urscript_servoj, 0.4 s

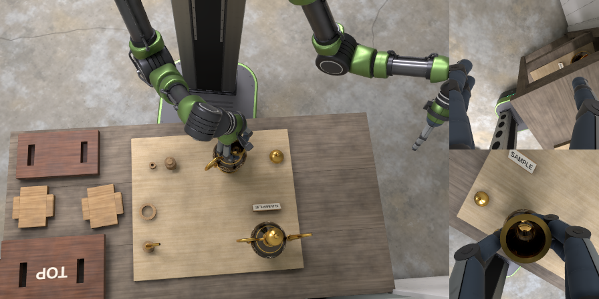R joints -35 18 112 45 -113 97, 445 128 219, 25 20 -95, 72 -70 4, 18, tips 0 -18 145, 12 15 146, -12 19 146. L joints 73 23 95 44 -110 98, 306 702 161, 5 12 -99, 91 -42 0, 126, tips 0 75 145, 12 -74 147, -12 -74 147. Torso joints 666. Base. Camera 769 84 1388, -27 1 -96, -7 100 3
servoj([-0.6142, 0.3118, 1.9633, 0.7777, -1.9708, 1.6882]) # right
rq_move(219) # right
set_thumb([0.000, -0.018, 0.145]) # right
set_index([0.012, 0.015, 0.146]) # right
set_middle([-0.012, 0.019, 0.146]) # right
servoj([1.2758, 0.4063, 1.6527, 0.7665, -1.9260, 1.7067]) # left
rq_move(0) # left
set_thumb([0.000, 0.075, 0.145]) # left
set_index([0.012, -0.074, 0.147]) # left
set_middle([-0.012, -0.074, 0.147]) # left
set_torso([0.666])
set_base([0.000, 0.000, 0.0000])

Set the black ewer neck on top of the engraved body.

servoj([-0.6111, 0.2442, 2.0527, 0.7745, -1.9804, 1.7047]) # right
rq_move(249) # right
set_thumb([0.000, 0.000, 0.138]) # right
set_index([0.012, 0.002, 0.142]) # right
set_middle([-0.012, 0.000, 0.138]) # right
servoj([1.2748, 0.4076, 1.6479, 0.7651, -1.9238, 1.7056]) # left
set_base([0.000, 0.000, -0.0001])
